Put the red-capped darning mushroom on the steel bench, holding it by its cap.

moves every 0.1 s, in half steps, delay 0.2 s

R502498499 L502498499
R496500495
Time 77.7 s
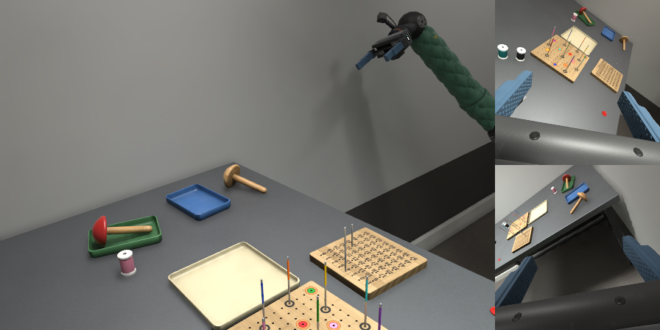C522 R587565590428538443451531582110e712636619 L581564323430539560555477580110e717619274

R485502486499500503500
R464506472498500507500
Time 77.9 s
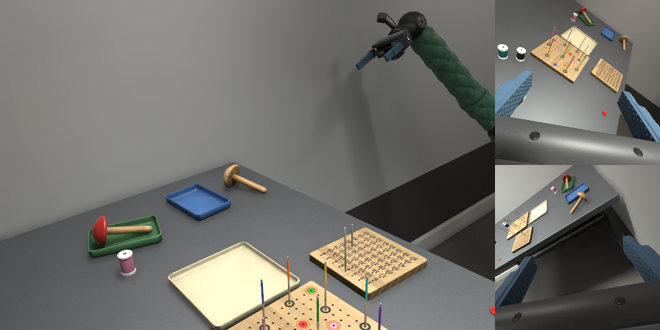C522 R587565590428538443452531582110e712636619 L581564323430539560555477580110e717619274

R442514456499500509500
R425518442499498511500
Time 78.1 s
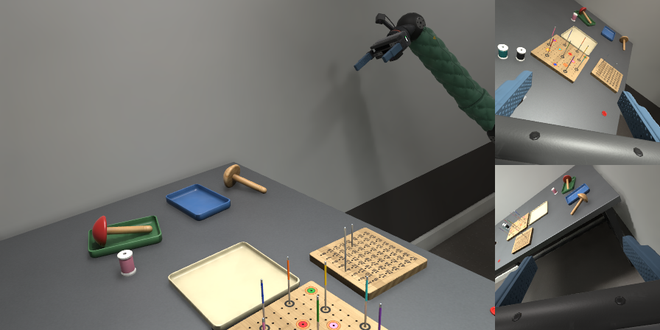C522 R583566587427536442451531582110e710636619 L581564323430539560555477580110e717619274

R416518434497498511500
R416516434499500509500
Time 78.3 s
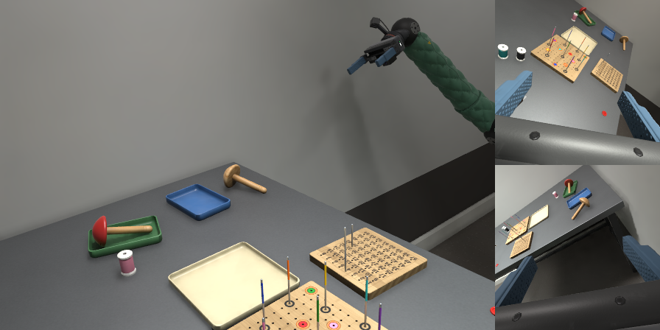C522 R574568581426533442449529581110e706636620 L581564323430539560555477580110e717619274

R416516432501500508500
R416514432500500506500
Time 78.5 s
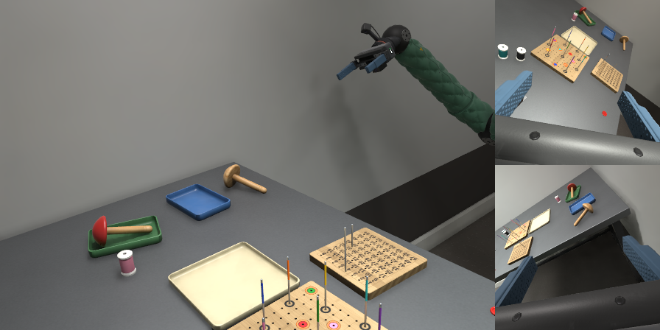C522 R568569576425531441448528581110e704635620 L581564323430539560555477580110e717619274

R416514432500500506500 L503496501
R416512432501500504500
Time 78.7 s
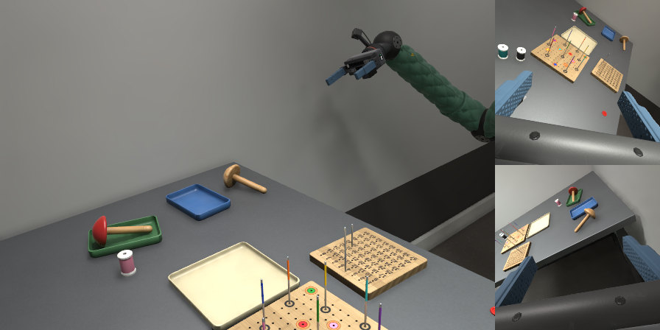C522 R556572566425529441447527581110e695631624 L581564323430539560555477580110e717619274

R413512431503500503500
R419512436505500503500e418446526
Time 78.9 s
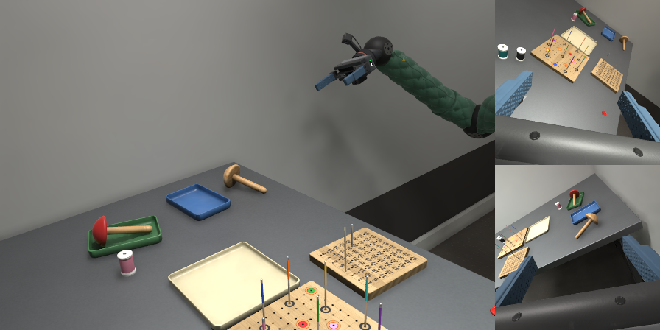C522 R549573561424528441447526581110e691629625 L581564323430539560555477580110e717619274

R429510441e426442524
R432506446504500499500
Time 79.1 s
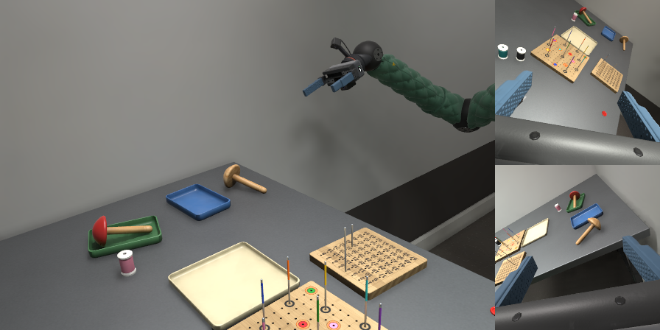C522 R538575551424529441446524581110e679621630 L580564323430539560555477580110e717619274

R433506448504500499500
R433506448504500499500
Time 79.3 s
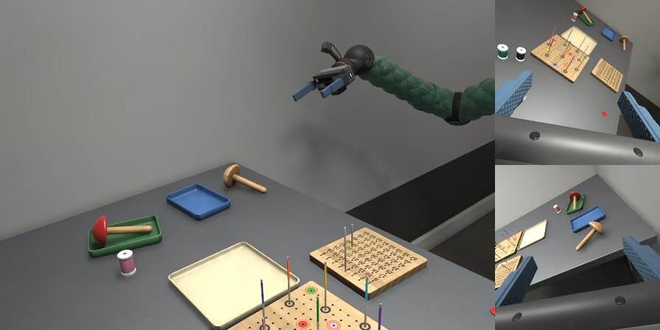C522 R530576545425530442446523581110e671616631 L581563323430539560555477580110e717619274

R432508446506502498500
R426508440506502498500
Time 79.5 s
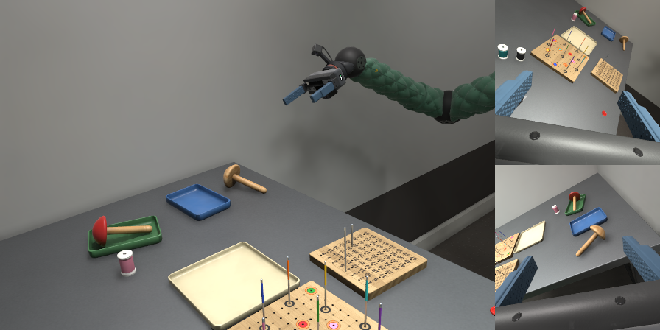C522 R524577541425531442446522581110e666616630 L581564323430539560555477580110e717619274

R420506433507500496500
R416506432507500496500
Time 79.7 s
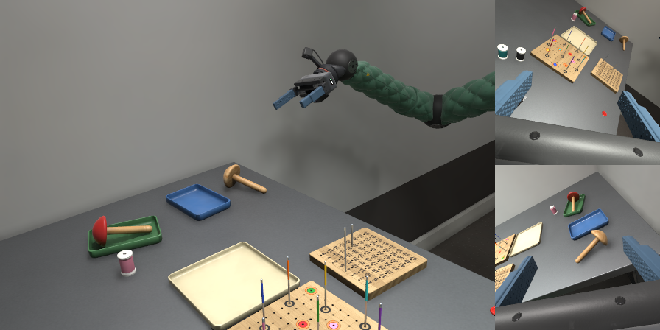C522 R515579533425533443447520582110e650619624 L581564323430539560555477580110e717619274

R416506432509502495500
R415508431508502493500
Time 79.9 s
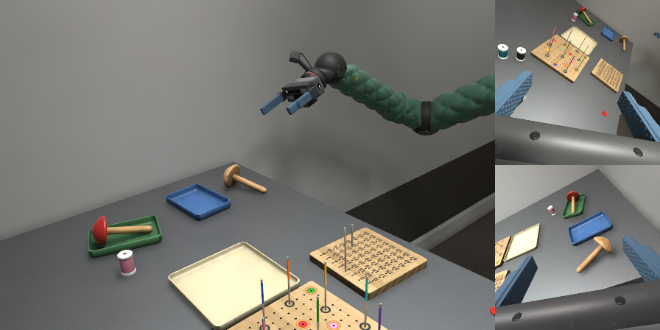C522 R508579528425536444447519582110e643621620 L581564323430539560555476580110e717620274

R417506432508504493500
R417506432508504493500
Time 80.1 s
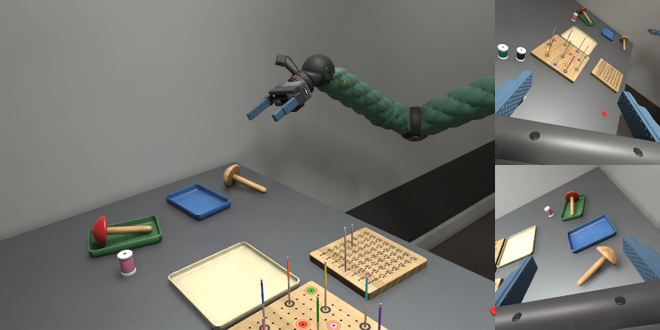C522 R496581518426540446448518584110e626623610 L581564323430539560555476580110e717620274

R415506431510502493500e398480432
R416508432510502493500e403472432
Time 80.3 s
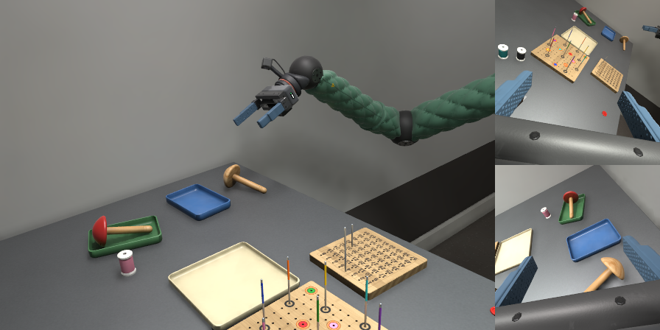C522 R487582510426543448449516585110e615623602 L581564323430539560555476580110e717620274

R416506434510504493500
R417508432512504490500
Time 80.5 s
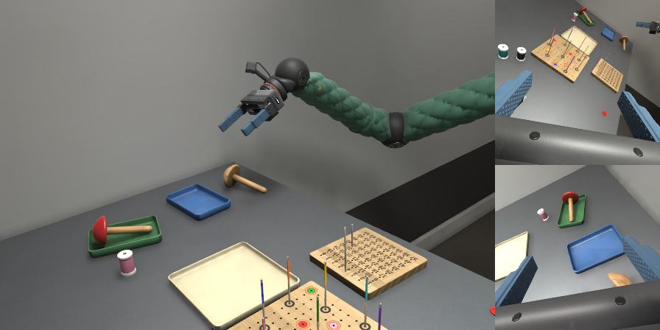C522 R478583503428547450450514585110e606620595 L581564323430539560555476580110e717620274

R417508432512504490500
R418508434512504492500
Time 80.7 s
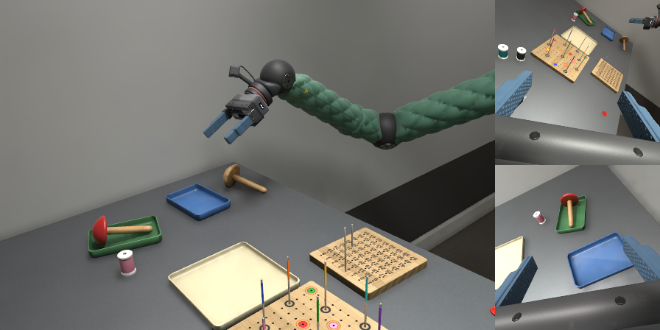C522 R469584495429552453452512587110e596617586 L581564323430539560555476580110e717620274

R418510434512504492500
R417510432510504491500
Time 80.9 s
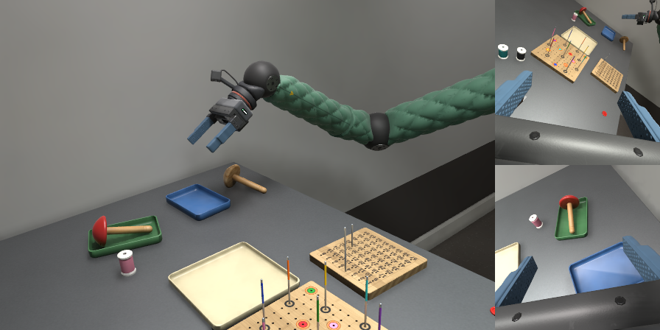C522 R460586488430556456453510588110e588614578 L581564323430539560555476580110e717620274

R420512433510506491500
R420514433512506492500
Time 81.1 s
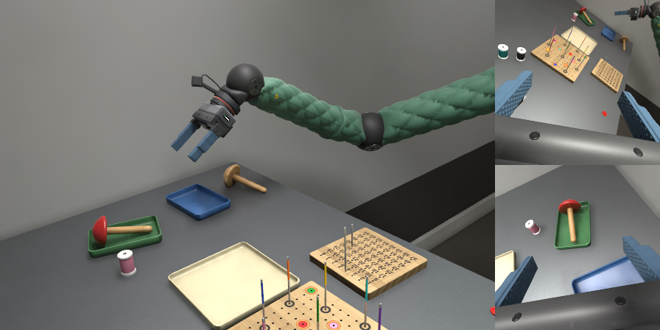C522 R451587480432561459454508589110e580610568 L581564323430539560555476580110e717620274

R420516433512504492500
R420520433512504492500
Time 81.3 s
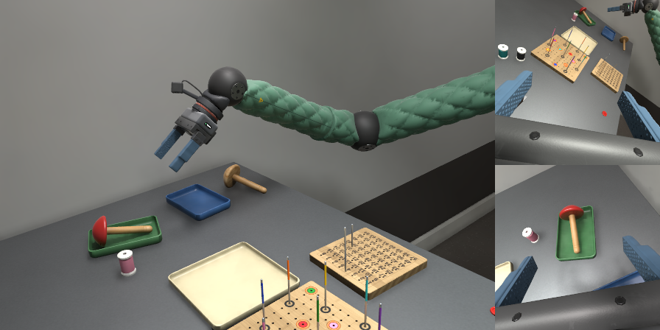C522 R442589472433564463456506590110e574605558 L581564323430539560555476580110e717620274

R426524440512504492500
R439526452509504495500
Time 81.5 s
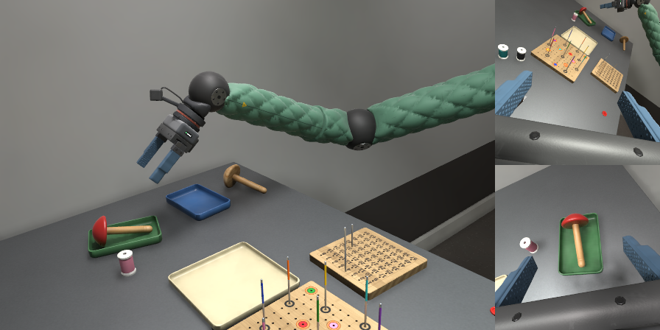C522 R435591467434567466457504590110e571603553 L581564323430539560555476580110e717620274

R454524466505504496500
R471520482
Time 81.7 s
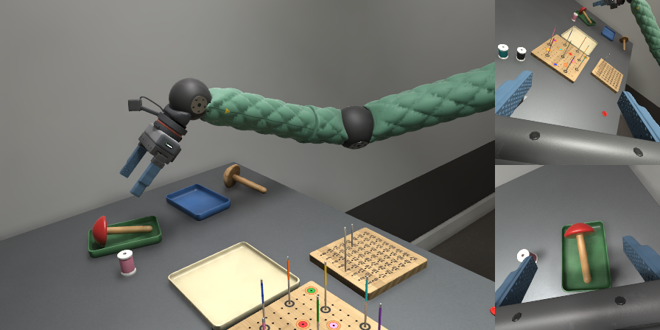C522 R428594460436570469458501591110e566597542 L581564323430539560555476580110e717620274

R487512492502502499500
R497506499
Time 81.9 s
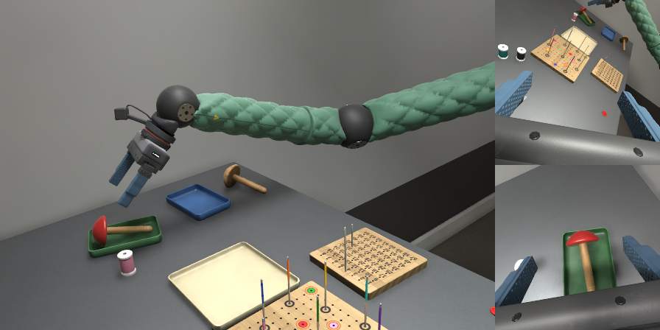C522 R423597457436572471459500591110e563594535 L581564323430539560555476580110e717620274

hold
hold
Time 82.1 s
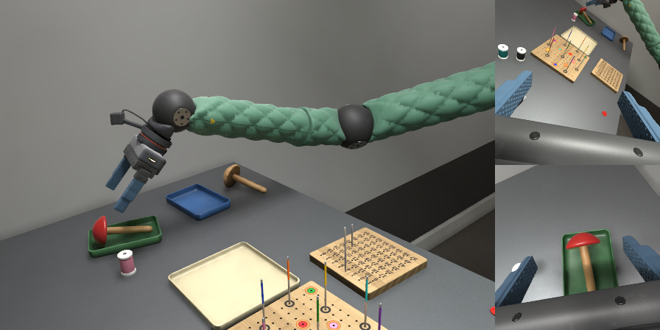C522 R422598456436572472460500591110e562593533 L581564323430539560555477580110e717620274

hold
hold
hold
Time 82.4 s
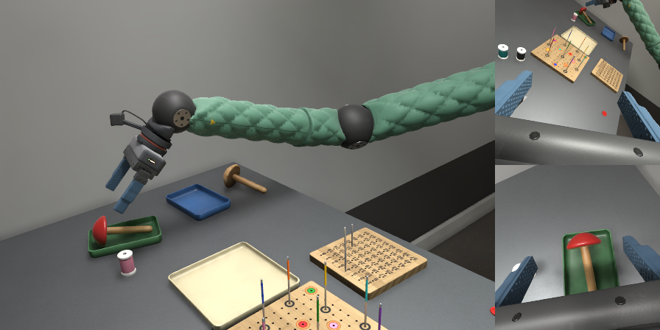C522 R422598456436572472460500592110e562593532 L581564323430539560555476580110e717620274

R504494505
R504492507
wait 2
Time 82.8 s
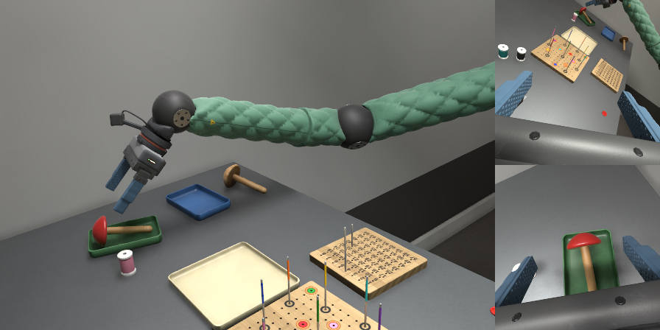C522 R422598456436572472460500592110e562593533 L581564323430539560555476580110e717620274

hold
R496508499
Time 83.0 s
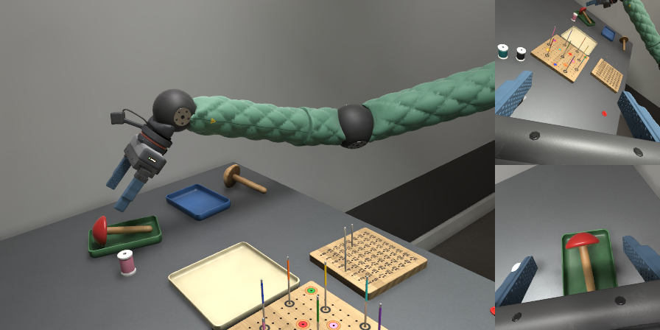C522 R422598456436572472460500592110e562593533 L581564323430539560555476580110e717620274

R489524499
R482542497
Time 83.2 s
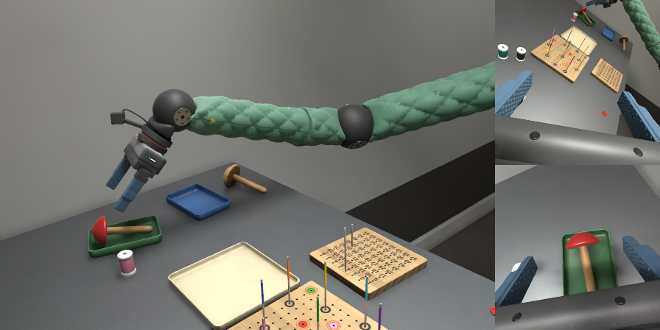C522 R422598456436572472460500592110e562593533 L581564323430539560555476580110e717620274

R475554495
R475552493498502501500
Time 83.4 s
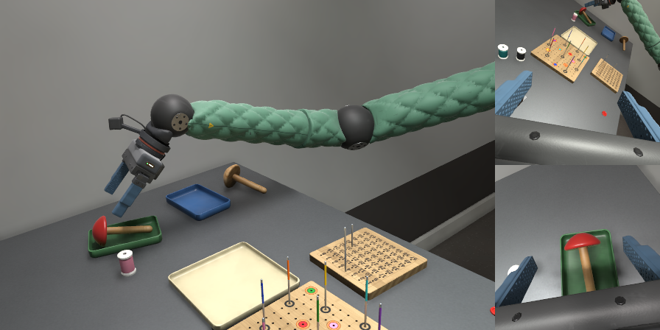C522 R419603456436572472460500592110e562594530 L581564323430539560555476580110e717620274

R477544493
R482534495
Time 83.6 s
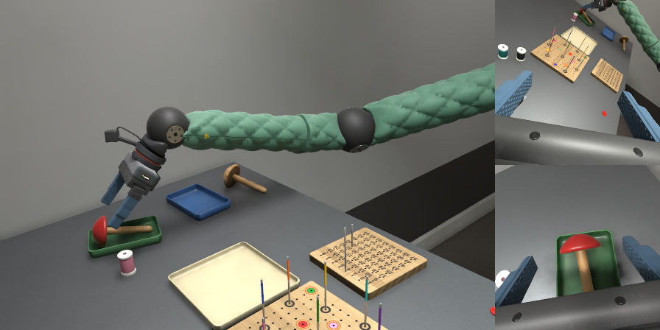C522 R416609455436572472460500592110e562594527 L581564323430539560555476580110e717620274

R486526496
R492516496
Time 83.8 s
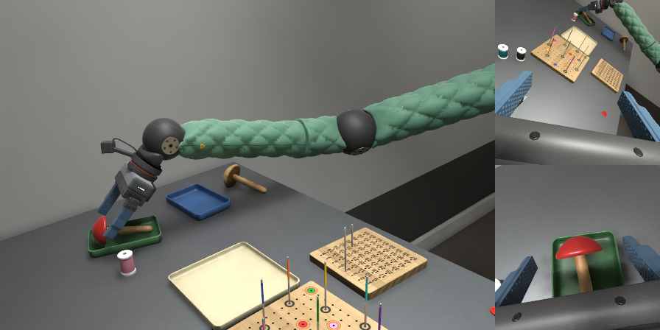C522 R414614454436572472460500592110e562594524 L581564323430539560555476580110e717620274

R496508499
hold
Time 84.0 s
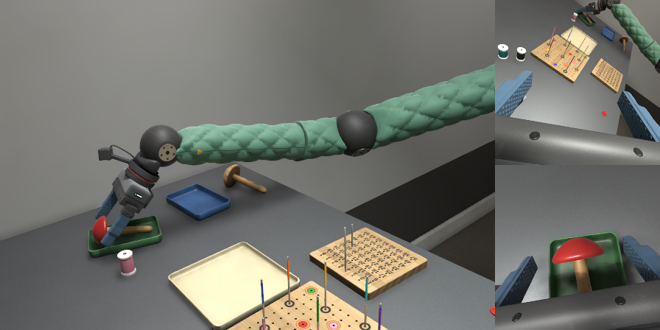C522 R412616453436572472460501592110e561594522 L581564323430539560555476580110e717620274

hold
R503496503500500500460
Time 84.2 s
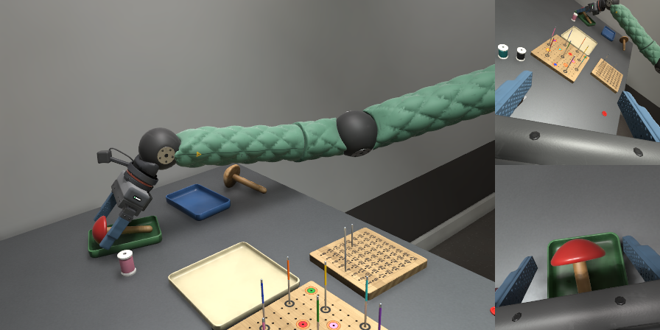C522 R412617453436572472460500592110e561594521 L581564323430539560555476580110e717620274

R503496503500500500460
R503496501500500500460
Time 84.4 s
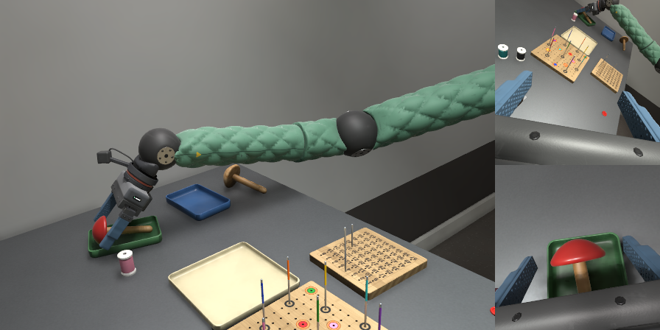C522 R412617453436572472460500592110e561594521 L581564323430539560555476580110e717620274

R503496501500500500460
R503496501500500500460
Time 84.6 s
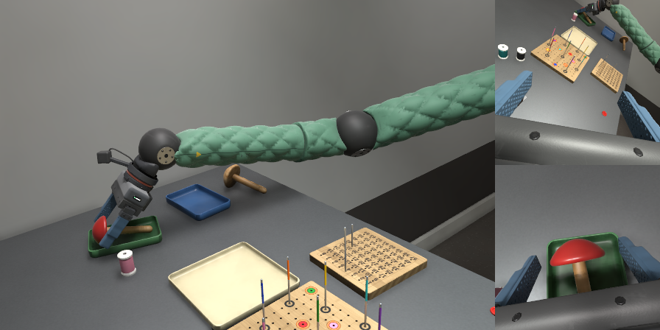C522 R412617453436572472460500592078e561594521 L581564323430539560555476580110e717620274

R503496501500500500460
R503496501500500500460
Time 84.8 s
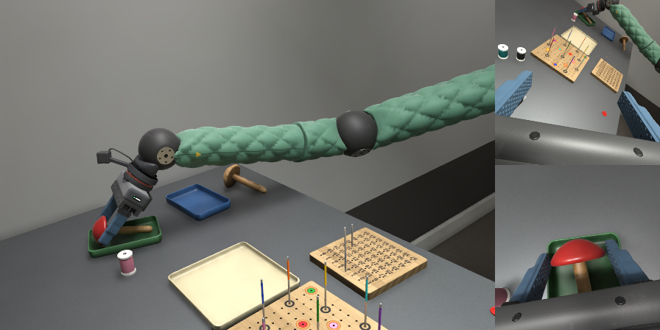C522 R412617453436572472460500592070e561594521 L581564323430539560555476580110e717620274

R503496501500500500490
R503496503500500500490
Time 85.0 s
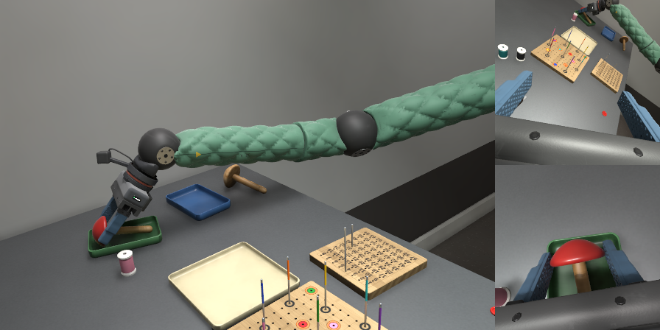C522 R412617453436572472460500592063e561594521 L581564323430539560555476580110e717620274

R503496503500500500490
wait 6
R504496499
hold
hold
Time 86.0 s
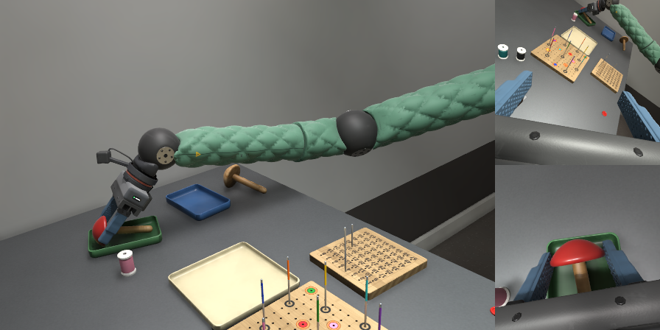C522 R412617453436572473460500592063e561594521 L581564323430539560555476580110e717620274

hold
R503488501e499494477
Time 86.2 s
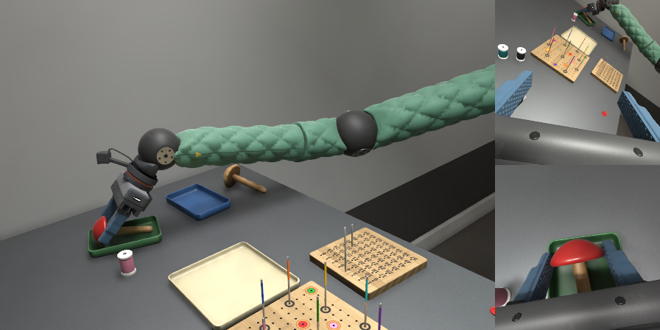C522 R412617453436572473460500592063e561594521 L581564323430539560555476580110e717620274

R503480501e499492477
R506466500
R509452501
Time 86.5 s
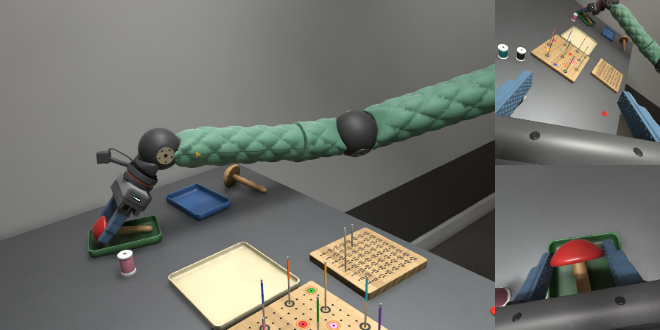C522 R412616453436572473460500592063e561594521 L581564323430539560555476580110e717620274

R515442501
R521444502
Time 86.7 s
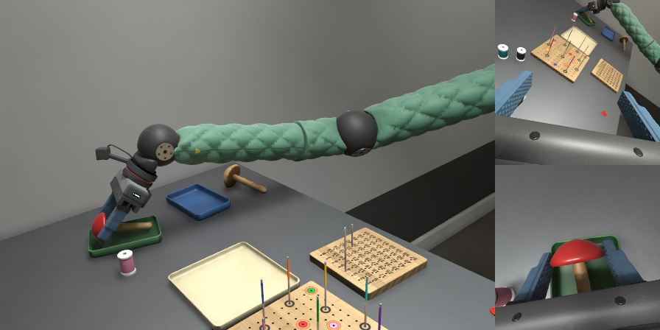C522 R412614453436572473460500592063e561593521 L581564323430539560555476580110e717620274

R520458504
R516474503
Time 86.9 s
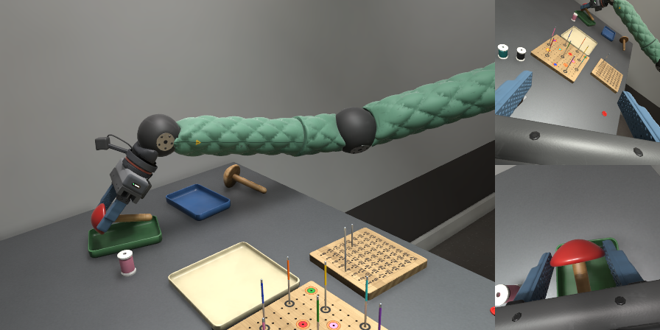C522 R414608453436572473460500592063e561592522 L581564323430539560555476580110e717620274

R511488501
hold
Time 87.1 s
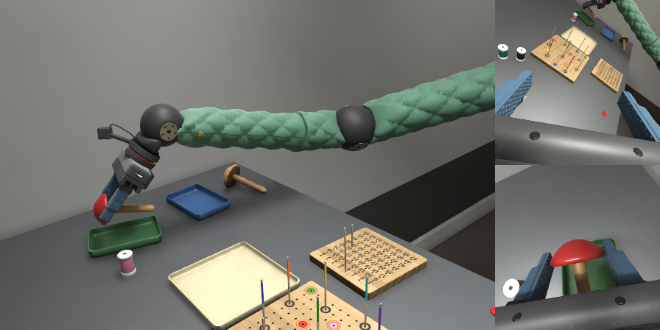C522 R416603453436572473461500592063e561591525 L581564323430539560555476580110e717620274

hold
hold
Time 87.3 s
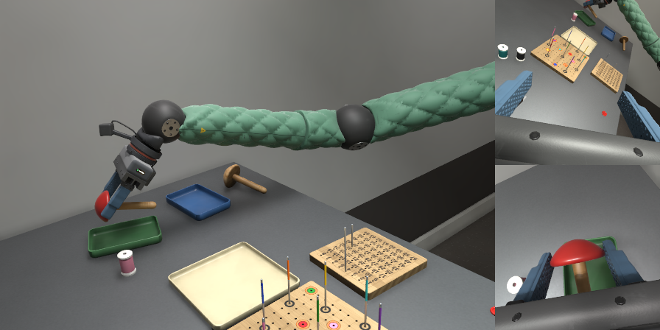C522 R417602453436572473460500592063e561591526 L581564323430539560555476580110e717620274

R513492502
R530490503
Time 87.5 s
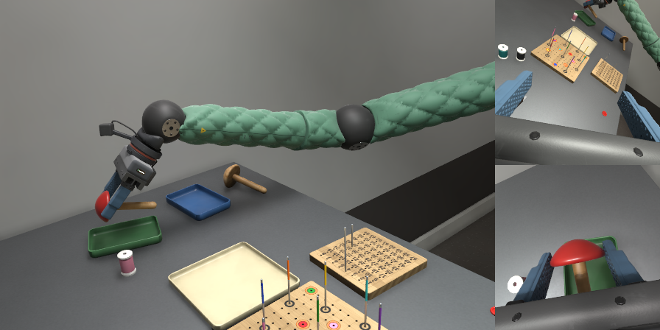C522 R417602453436572473460500592063e561591526 L581564323430539560555476580110e717620274

R554488504498498501500
R572486502
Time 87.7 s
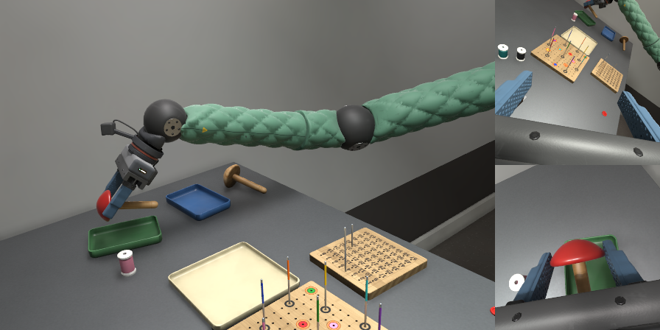C522 R419602453436572473461500592063e562593528 L581564323430539560555476580110e717620274

R590492501500498500500e525548545
R601496499500496500500e529554545
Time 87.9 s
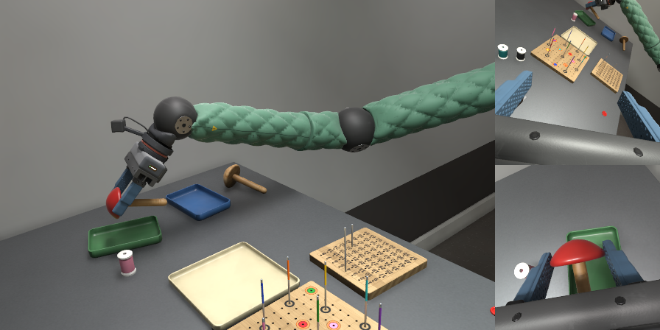C522 R427601453436572472460500592063e564597534 L581564323430539560555476580110e717620274

R599508500e532552547
R590514501
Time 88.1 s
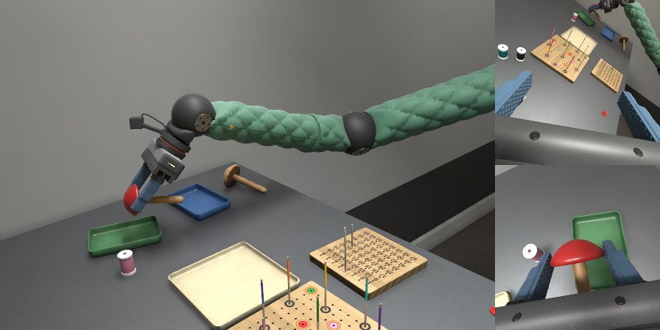C522 R437600453436571471459500591063e567603541 L581564323430539560555476580110e717620274

R582524499499498498500
R573528500 L503498501
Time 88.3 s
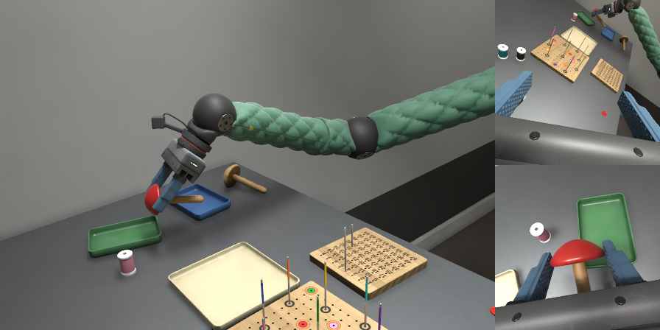C522 R447602453436571471459500591063e571608546 L581564323430539560555476580110e717620274

R557534501500498500500
R546538500
